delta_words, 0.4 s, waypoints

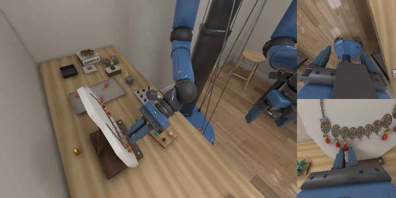R -36 404 204, -74 45 -49, -56 -1 83, 14. L 426 387 268, 0 100 0, -99 0 13, 94. Base. Camera 509, 3 74 67, 100 -4 0

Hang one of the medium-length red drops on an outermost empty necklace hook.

R left 6 down 7 near 4 tipnear 2 tipleft 4 close 14 L right 0 B500500500
